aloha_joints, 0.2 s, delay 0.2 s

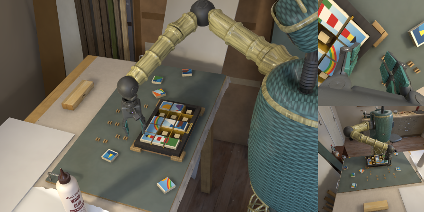R joints 106 32 66 107 -80 -73 -46, 699 -47 1002, -1 -1 -100, 89 45 -1, 60. Torso joints 716. Base. Camera 85 961 2073, 34 -70 -63, -92 -38 -8
[1.853, 0.552, 1.157, 1.864, -1.405, -1.266, -0.803, 0.53, 0.716, 0.000, 0.000, 0.000]

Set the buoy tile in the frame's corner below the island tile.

[1.827, 0.348, 1.169, 1.651, -1.342, -1.249, -0.346, 0.53, 0.717, 0.000, 0.000, 0.000]
